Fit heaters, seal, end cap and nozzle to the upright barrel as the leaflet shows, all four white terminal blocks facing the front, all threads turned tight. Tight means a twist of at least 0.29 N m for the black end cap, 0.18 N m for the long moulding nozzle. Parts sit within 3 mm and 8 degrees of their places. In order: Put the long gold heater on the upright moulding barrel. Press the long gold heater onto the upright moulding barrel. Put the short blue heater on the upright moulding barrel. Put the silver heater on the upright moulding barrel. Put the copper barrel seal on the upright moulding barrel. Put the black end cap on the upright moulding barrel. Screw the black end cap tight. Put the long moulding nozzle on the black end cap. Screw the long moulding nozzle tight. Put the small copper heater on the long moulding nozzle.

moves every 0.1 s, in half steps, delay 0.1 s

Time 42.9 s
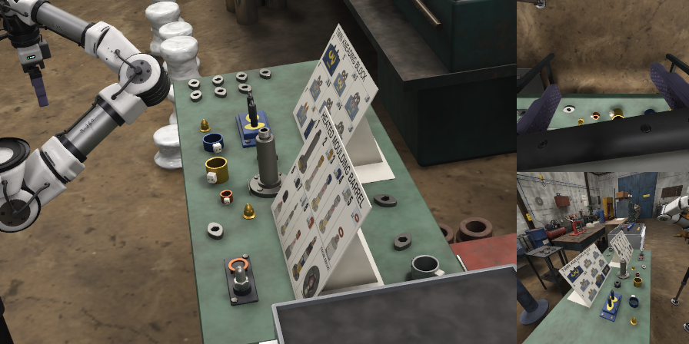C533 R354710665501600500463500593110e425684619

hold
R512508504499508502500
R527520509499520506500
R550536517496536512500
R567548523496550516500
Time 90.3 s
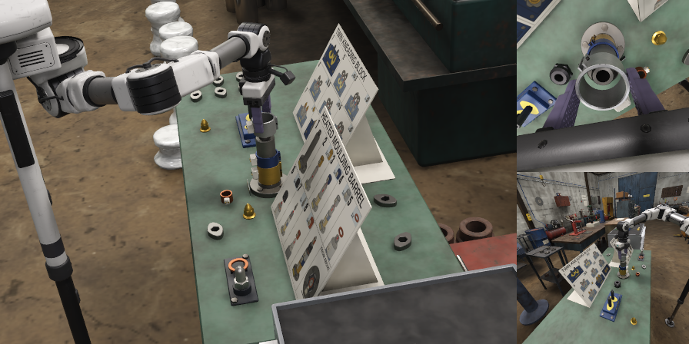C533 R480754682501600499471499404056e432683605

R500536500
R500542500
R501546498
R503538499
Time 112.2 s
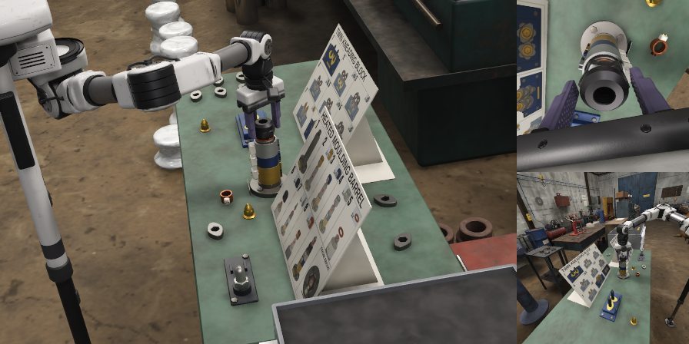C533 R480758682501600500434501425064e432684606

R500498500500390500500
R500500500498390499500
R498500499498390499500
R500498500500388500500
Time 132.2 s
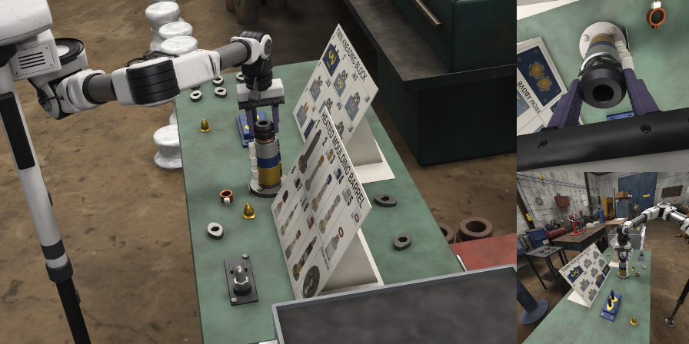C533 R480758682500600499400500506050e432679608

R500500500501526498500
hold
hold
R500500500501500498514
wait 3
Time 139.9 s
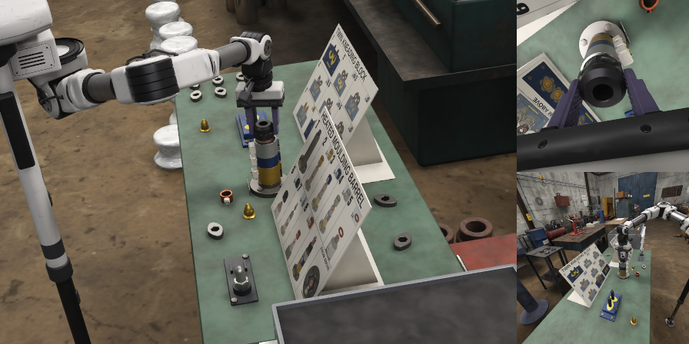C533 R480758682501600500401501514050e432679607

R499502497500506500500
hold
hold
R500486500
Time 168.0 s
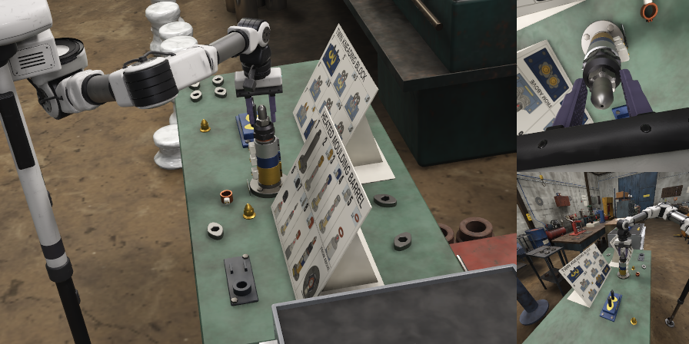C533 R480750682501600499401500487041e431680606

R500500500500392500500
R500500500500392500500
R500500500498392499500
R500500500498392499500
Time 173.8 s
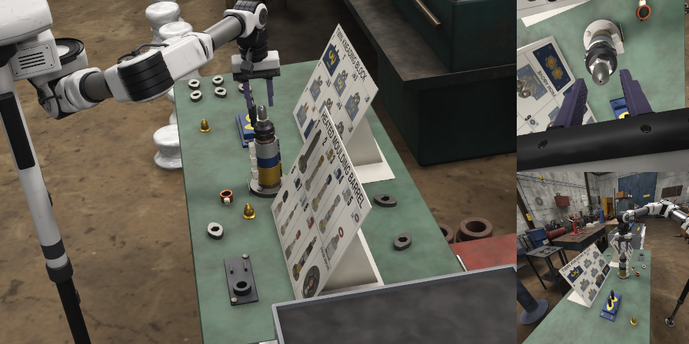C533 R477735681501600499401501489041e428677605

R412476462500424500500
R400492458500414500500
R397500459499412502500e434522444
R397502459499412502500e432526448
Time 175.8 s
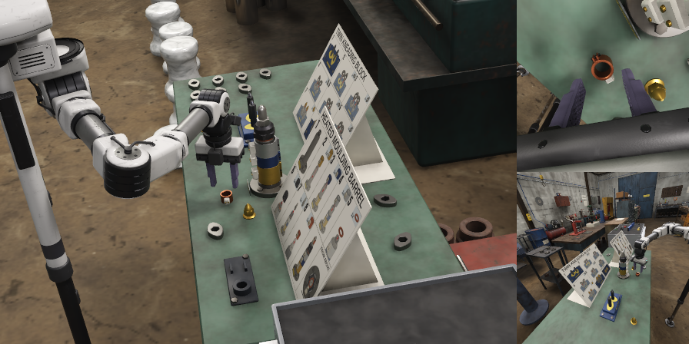C533 R452788670500600500598500481046e414719587

R500502500
R500500500
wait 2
R499514502
R499528502499500502500
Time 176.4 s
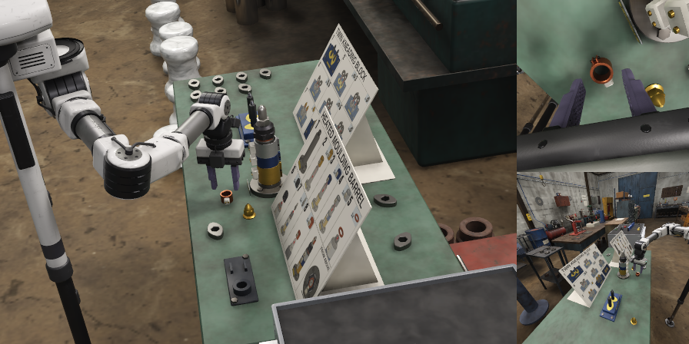C533 R452788670500600501598500481046e414719587

R499534502
R500532500
R500526500
R500518500
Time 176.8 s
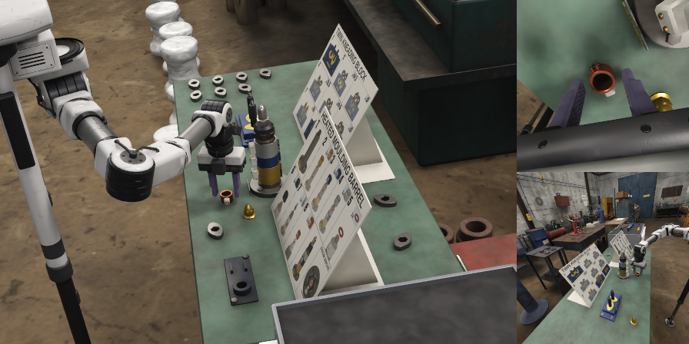C533 R452795670499600500598501482046e415722588

R500510500
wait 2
R499500502500500500460
R500500500500500500460
R500500500500500500460
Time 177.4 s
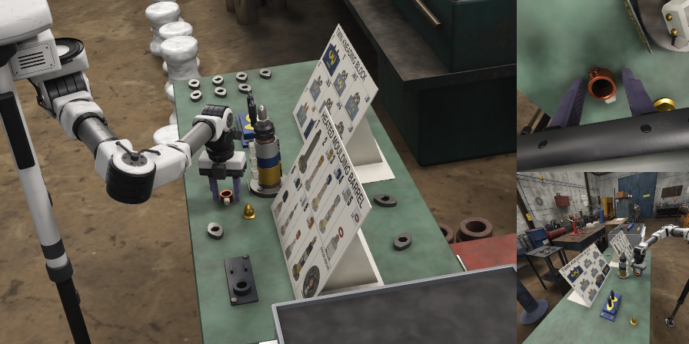C533 R452797670500600500598501482046e415723589

hold
hold
R500500500500500500464
hold
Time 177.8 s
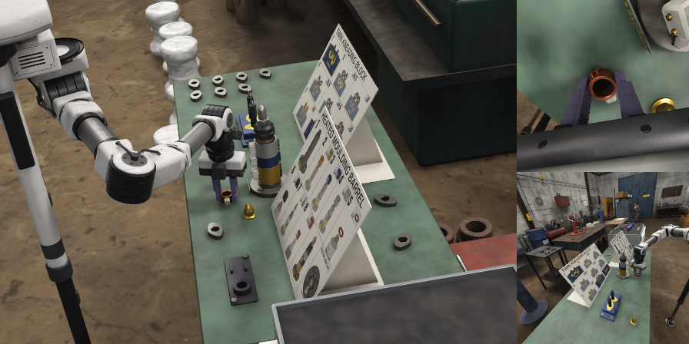C533 R452797670500600500598500481029e415723589

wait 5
R500476500e497494496
R500450500e496484494
R500420500500508500500
R500402500500520500500
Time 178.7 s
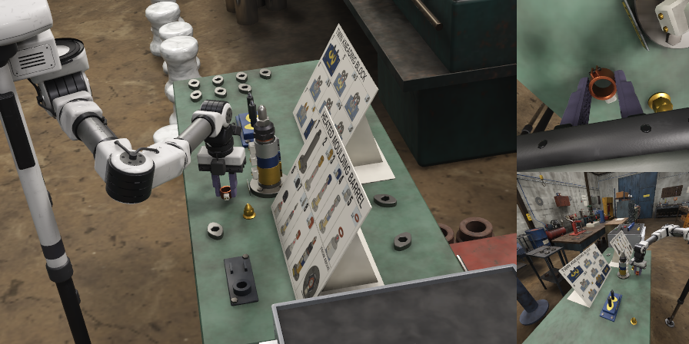C533 R452790670500600500598500481029e415719588

R501390503500534500500
R504388502499546502500
R504386502499552502500
R504386502499554502500e508446506
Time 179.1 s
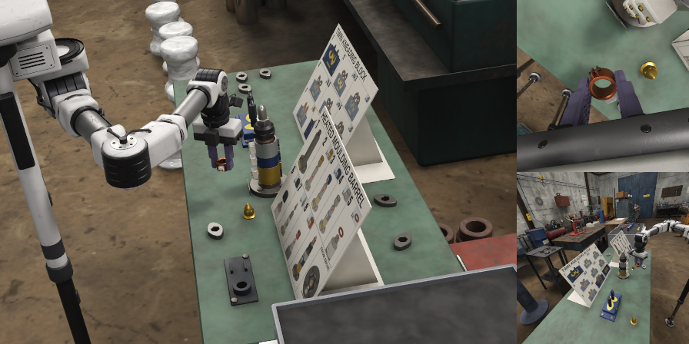C533 R453770670500600500592500460029e415711587

R506386505500558500500
R512388508500560500500
R521390511499564502500
R535396515499568502500
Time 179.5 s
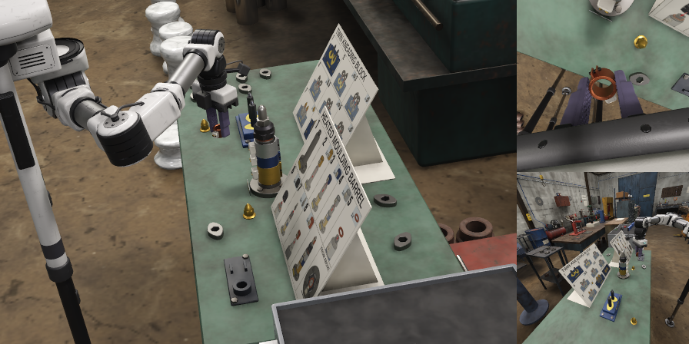C533 R454746671500600500568500426029e417698589

R560416524500570500500
R580442532500570500500
R591478537500564500500
R589508536500556500500
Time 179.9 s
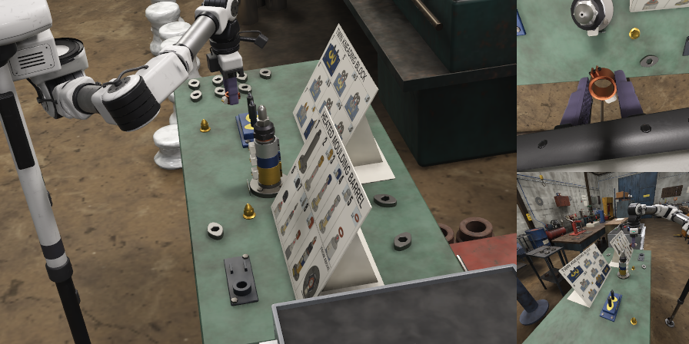C533 R466729676499600500523500403029e423683597

R565528526501542498500
R537534515501528498500
R515524505499514497500
R504510500
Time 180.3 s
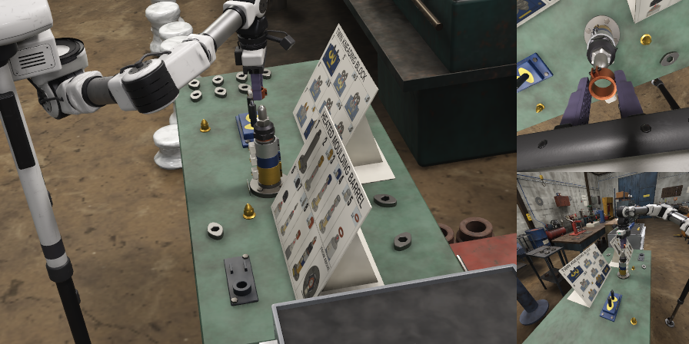C533 R480732681499600500491500400029e431681605

R500502500500500500500
hold
R500502500
R499512502
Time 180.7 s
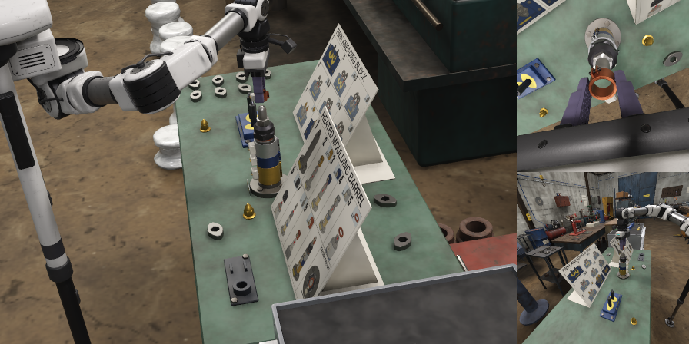C533 R480734681500600500489500401029e431682605

R497522501501498498500e502514496
R499530502e503520495
R500534500e503520495
R500534500e504516497
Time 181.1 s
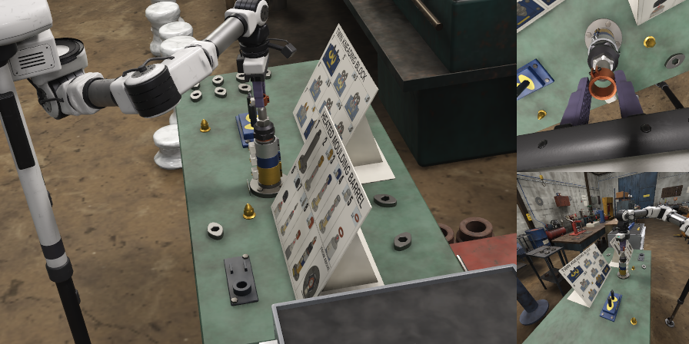C533 R480738682500600500490500400029e431684605

R500532500e504516497
R500530500
R500526500498500499515
R500516500
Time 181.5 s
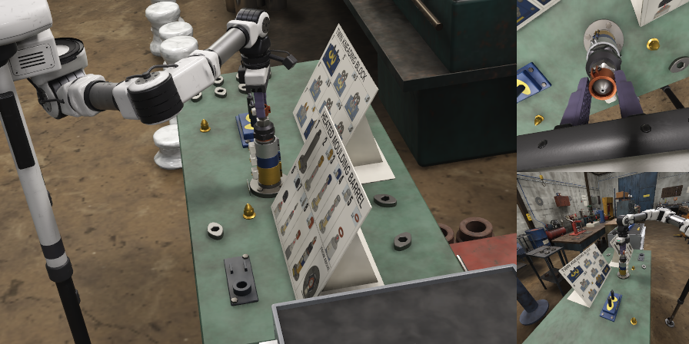C533 R480745682500600500490500400029e432688604

hold
hold
hold
hold
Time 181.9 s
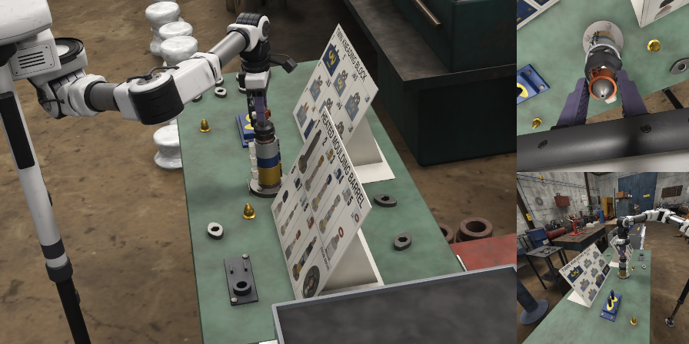C533 R480747682501600500490500400042e432688604

hold
hold
R500482500
R500460500
R497438496
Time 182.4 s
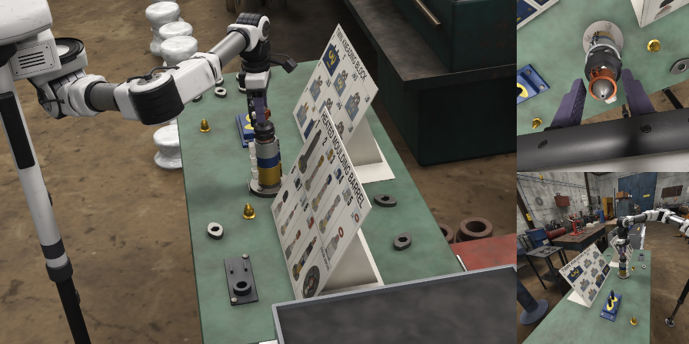C533 R480746682501600500490500400044e432688604

R492426489
R477424470
R465430455
R457442447
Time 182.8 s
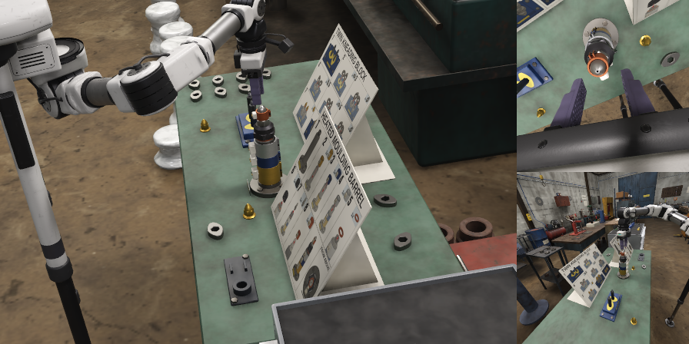C533 R478731679501600500490500401044e428681603

R458454450
R467466459
R476476472
R489488486
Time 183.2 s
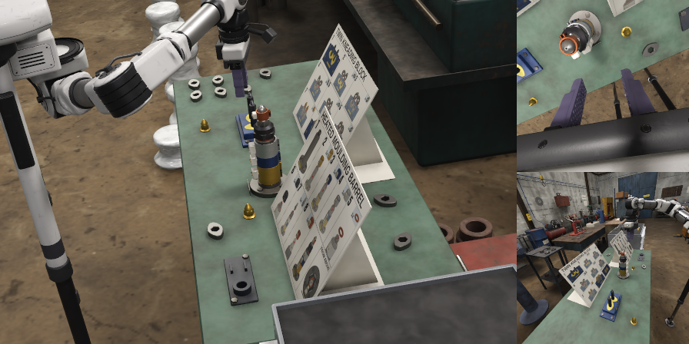C533 R470721669501600500490500401044e418677596

hold
R500500500
hold
hold
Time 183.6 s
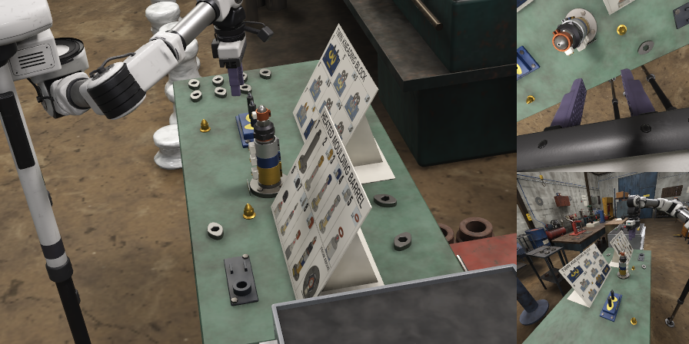C533 R468719667501600500490500401044e416677595

hold
hold
hold
hold
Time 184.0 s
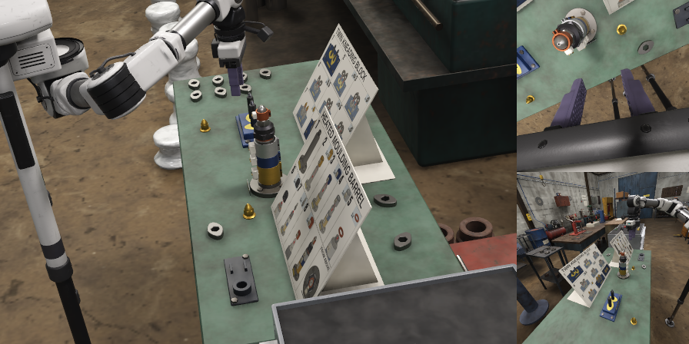C533 R468719667501600500490500401044e416677595

hold
hold
hold
hold
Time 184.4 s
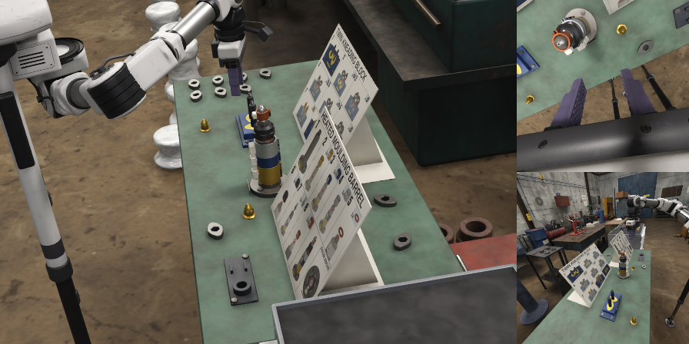C533 R468719667501600500490500401044e416677595

done
